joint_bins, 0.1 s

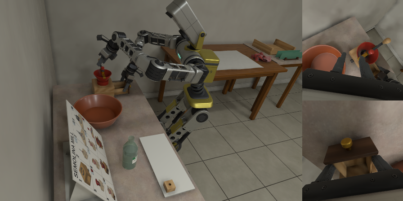R joints 87 30 -104 109 -119 68 72, 457 -61 45, 36 10 -93, -26 97 0, 91. L joints 104 29 -86 82 -93 72 25, 588 75 284, 47 -27 -84, -50 -87 0, 37. Torso joints 355. Base. Camera 472 1246 856, -14 -81 -57, -99 9 12

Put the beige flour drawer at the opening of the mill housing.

128 127 128 126 129 128 127 187 128 128 128 128 128 128 128 86 128 128 128 128
